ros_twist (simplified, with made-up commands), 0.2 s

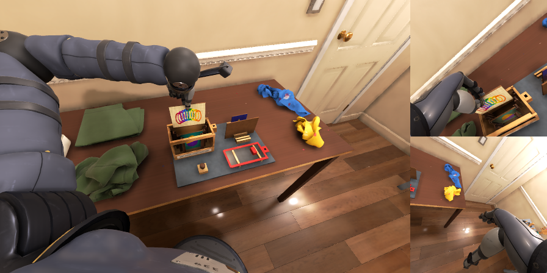R 386 -487 380, 0 0 -100, 100 0 0, 96, tips 15 -12 123, 21 106 124, 4 106 125, -13 107 122, -28 104 102. L 493 234 239, 8 6 -99, -81 -57 -10, 0, tips 15 -39 125, 24 -53 126, 7 -54 125, -10 -43 56, -22 -42 51. Base. Head 21 49. Camera 123 27 559, 61 23 -76, 35 -93 0

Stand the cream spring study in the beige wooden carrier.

right_twist: {linear: {x: 0.000, y: 0.000, z: 0.000}, angular: {x: 0.00, y: 0.00, z: 0.00}}
right_gripper: {position: 0.096}
right_thumb: {thumb_x: 0.000, thumb_y: 0.000, thumb_z: 0.000}
right_index: {index_x: 0.000, index_y: 0.000, index_z: 0.000}
right_middle: {middle_x: 0.000, middle_y: 0.000, middle_z: 0.000}
right_ring: {ring_x: 0.000, ring_y: 0.000, ring_z: 0.000}
right_little: {little_x: 0.000, little_y: 0.000, little_z: 0.000}
left_twist: {linear: {x: 0.000, y: 0.001, z: -0.026}, angular: {x: -0.03, y: 0.03, z: 0.13}}
left_gripper: {position: 0.000}
left_thumb: {thumb_x: 0.000, thumb_y: 0.000, thumb_z: 0.000}
left_index: {index_x: 0.000, index_y: 0.000, index_z: 0.000}
left_middle: {middle_x: 0.000, middle_y: 0.000, middle_z: 0.000}
left_ring: {ring_x: 0.000, ring_y: 0.000, ring_z: 0.000}
left_little: {little_x: 0.000, little_y: 0.000, little_z: 0.000}
cmd_vel: {linear: {x: 0.000, y: 0.000}, angular: {z: 0.00}}
head: {pan: 0.00, tilt: 0.00}
